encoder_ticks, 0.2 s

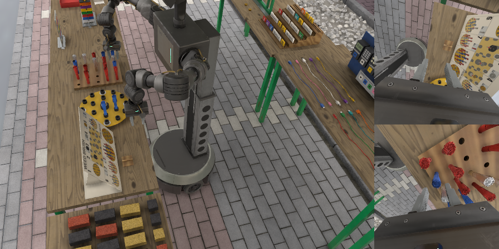R joints 102 74 -123 130 -71 -11 78, 331 -442 967, 0 0 -100, 91 -42 0, 42. L joints 129 45 -128 129 -67 16 -113, 419 318 1124, 0 0 -100, 98 -19 0, 42. Torso joints 834. Base. Camera 703 1362 2343, -31 -58 -75, -90 43 4
3213,2891,646,3530,1237,1923,2940,42,3521,2564,591,3516,1284,2228,758,42,834,0,0,2048

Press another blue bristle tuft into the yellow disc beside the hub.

3195,2889,642,3521,1253,1908,2930,42,3522,2563,591,3518,1284,2228,760,42,834,0,0,2048
